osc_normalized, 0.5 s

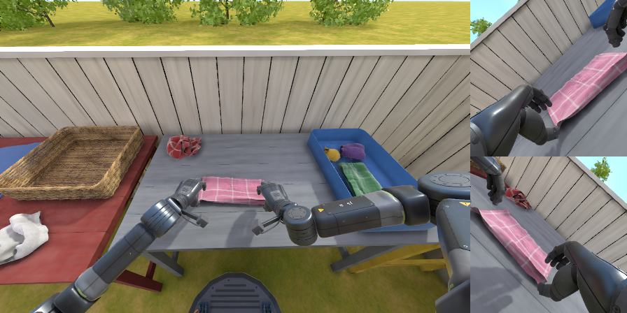R 400 -108 837, 32 7 -94, 91 25 33, 43, tips 15 18 125, 21 75 126, 4 76 125, -13 76 122, -28 78 109. L 418 137 837, 32 -6 -94, -91 24 -33, 42, tips 15 -18 124, 21 -75 125, 4 -76 125, -12 -76 122, -28 -78 109. Base. Head 0 43. Camera 94 0 1383, 70 0 -71, 0 -100 0

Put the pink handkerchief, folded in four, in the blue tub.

[0.025, 0.064, 0.122, -0.053, 0.131, 0.482, 0.12, 0.000, 0.000, 0.000, 0.000, 0.000, 0.000, 0.000, 0.000, 0.000, 0.000, 0.000, 0.000, 0.000, 0.000, 0.000, 0.203, -0.030, 0.121, 0.051, 0.133, -0.479, 0.11, 0.000, 0.000, 0.000, 0.000, 0.000, 0.000, 0.000, 0.000, 0.000, 0.000, 0.000, 0.000, 0.000, 0.000, 0.000, 0.000, 0.000, 0.000, 0.000, 0.000]
